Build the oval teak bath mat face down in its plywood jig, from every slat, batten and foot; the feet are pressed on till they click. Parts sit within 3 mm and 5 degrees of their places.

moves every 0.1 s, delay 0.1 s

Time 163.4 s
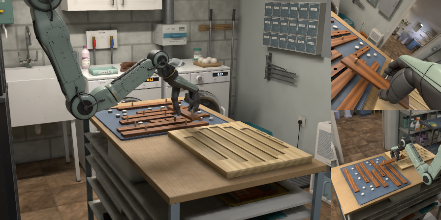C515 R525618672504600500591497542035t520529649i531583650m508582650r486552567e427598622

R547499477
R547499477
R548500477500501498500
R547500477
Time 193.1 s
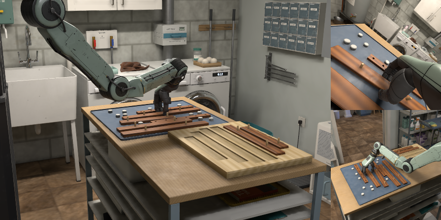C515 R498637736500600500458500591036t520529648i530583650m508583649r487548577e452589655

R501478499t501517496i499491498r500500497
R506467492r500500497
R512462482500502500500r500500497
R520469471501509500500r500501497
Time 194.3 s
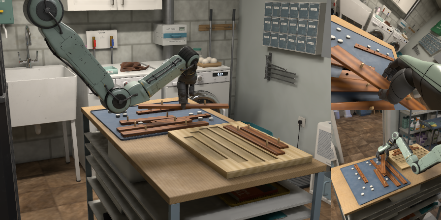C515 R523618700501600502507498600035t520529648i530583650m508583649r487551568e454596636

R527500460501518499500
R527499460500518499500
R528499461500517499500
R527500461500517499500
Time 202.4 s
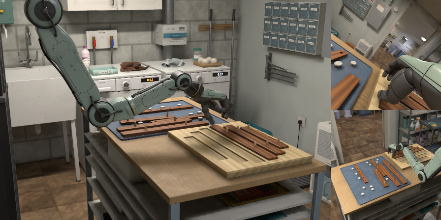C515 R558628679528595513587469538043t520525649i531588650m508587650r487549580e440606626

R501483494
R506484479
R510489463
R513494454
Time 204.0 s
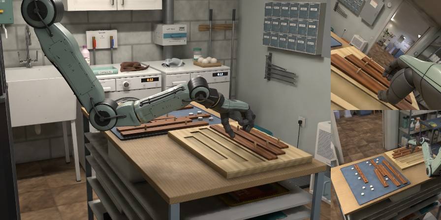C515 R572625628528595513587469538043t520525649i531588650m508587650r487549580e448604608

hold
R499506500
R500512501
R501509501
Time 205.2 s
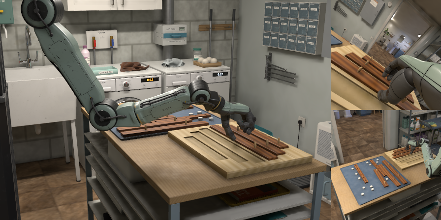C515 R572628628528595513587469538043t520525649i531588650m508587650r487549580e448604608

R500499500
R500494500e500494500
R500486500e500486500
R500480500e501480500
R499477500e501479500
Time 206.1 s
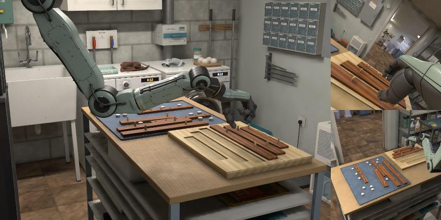C515 R572615628528595513587469538043t520525649i531588650m508587650r487549580e448592608

hold
hold
hold
R495499508500498500500
R489500517500495501500
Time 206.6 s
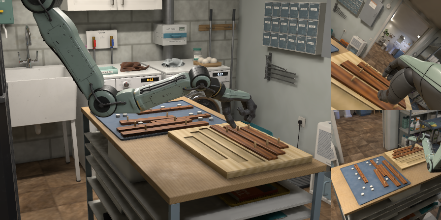C515 R572615628528595513587469538043t520525649i531588650m508587650r487549580e448591608

R487501520499490502500
R486501520498485503500
R485501520498483503500
R484500520498482503500
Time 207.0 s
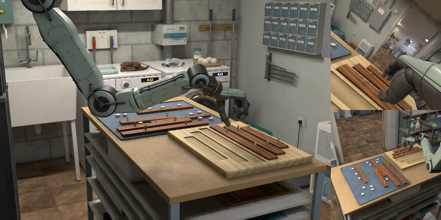C515 R567616636524596515581472551043t520525649i531588650m508587650r487549580e448591609

R483500519498482503500
R482501519498482503500
R481501520498482503500
R480501519498483503500
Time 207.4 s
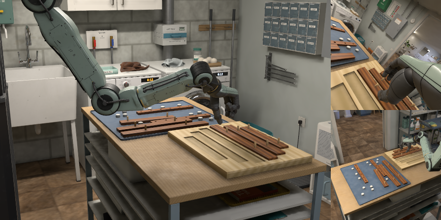C515 R559616645516597517565477573043t520525649i531588650m508587650r487549580e451590610

R478501518497483502500
R477501518497482502500
R476501518497482502500
R476501518497483502500
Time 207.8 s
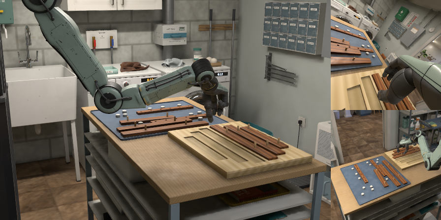C515 R549617654509598515543482588043t520525649i531588650m508587650r487549580e453589612

R475501518497483502500
R473500517497483502500
R471500517497482501500
R471501516497482501500
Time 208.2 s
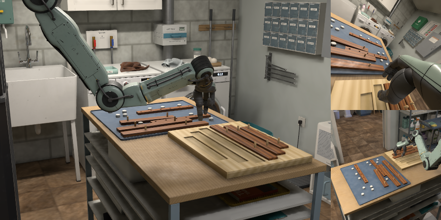C515 R537617662503599512519488597043t520525649i531588650m508587650r487549580e453589615

R470501516497483501500
R469501516496483501500
R467502516496483501500
R466503516497483500500
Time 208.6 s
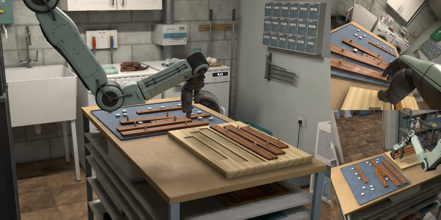C515 R523618669500600507491493599043t520525649i531588650m508587650r487549580e451589620

R465504515497483500500
R464505514497483500500
R466510513498487500500
R470515511499493500500
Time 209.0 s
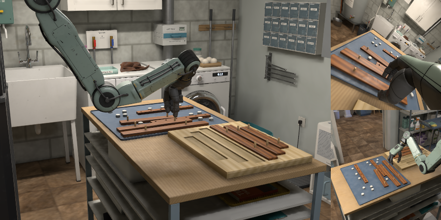C515 R508619675500600502465499594043t520525649i531588650m508587650r487549580e446591624

R482517506499497500500
R495514502
R501508500
hold
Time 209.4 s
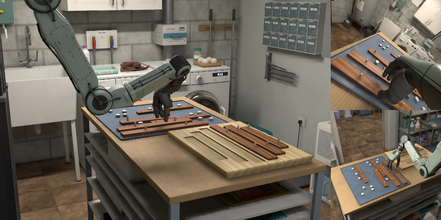C515 R499626678501600500459501591043t520525649i531588650m508587650r487549580e440594624

hold
hold
R508501504t500498500i500501500m500501501
R516504507m500502501
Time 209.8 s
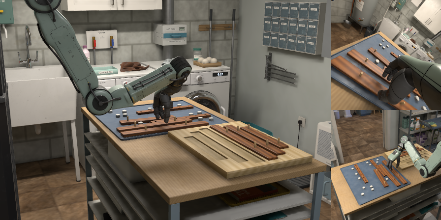C515 R499627678500600500459500591043t520525649i531588650m508587650r487549580e440594624

R512511506m500502500
R504516502i500501500
R497517498
R494515497
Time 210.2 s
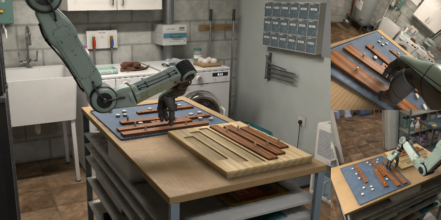C515 R504631681500600500459500591046t520524649i531589650m508589650r487549580e443593626

R492513497
R493510497
R495506498
hold
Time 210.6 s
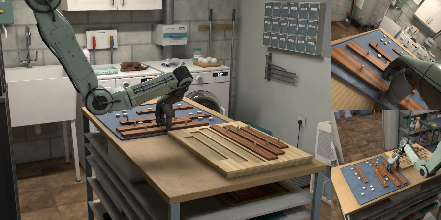C515 R501636679500600500459500591046t520523649i531589650m508588649r487549580e439595624

hold
hold
R499502500t500504500i500495500m501499501
Rt500506500i500494500m501497501
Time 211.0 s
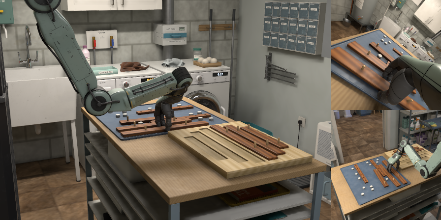C515 R501637679501600501459499591046t520524649i531589650m508587649r487549580e439595624

Rt500506500i500494500m500496501
Rt500499500i500493500m500496501
R500501500i500498500m500495500
Rt500506499i500497499m500498499
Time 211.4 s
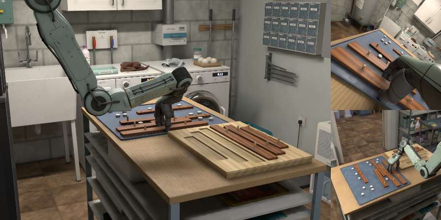C515 R501637679500600501459499591038t520526649i531582651m508584650r487549580e439595624

Rt501515497i499496498m500497498r500500497
Rt501522495i499493498m500495498r500500496
R500496500i499491498m500494498
R499486500i499490498m499493498r500500497
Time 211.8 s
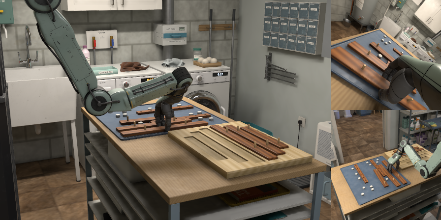C515 R501637679500600501459500591035t520529648i531583650m508583650r487549577e439595624

R505474498t502518496m499492497r500500497
R515465494r500500497
R524466489500504501500r500501497
R529475486501511501500r500501497
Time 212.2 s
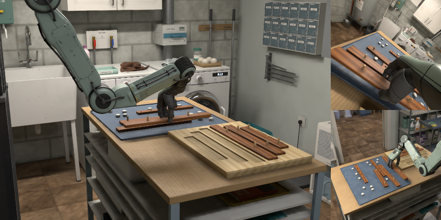C515 R505625677501600500460500592035t519529649i531582650m508583649r487549573e443593625

R531485484501516500500
R530491483500517500500r500501497
R529495483500517500500
R529497483501518499500
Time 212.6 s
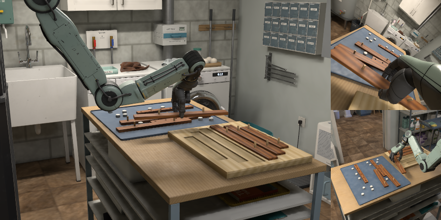C515 R518619670499600501483499598035t519529649i531582650m508583649r487550570e450590622

R528499483501518499500r500501498
R526500483501518499500
R524499482500517499500
R523499481500517499500
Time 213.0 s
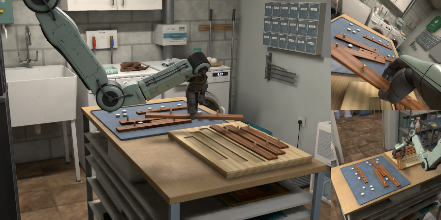C515 R531619662500600503511497599035t519529649i531582650m508583649r487551567e452589618

R523500482501518498500
R522500481500518498500
R520499481500517499500
R519500481500517499500
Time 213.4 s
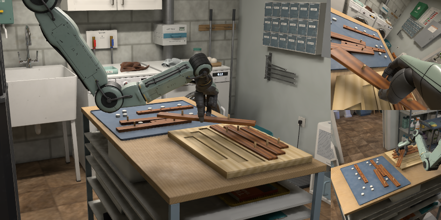C515 R541618653502600503537497593035t519529649i531582650m508583649r487551567e452589615

R518500481500518499500
R517499480500518498500
R516499479500517498500
R515500479500517499500
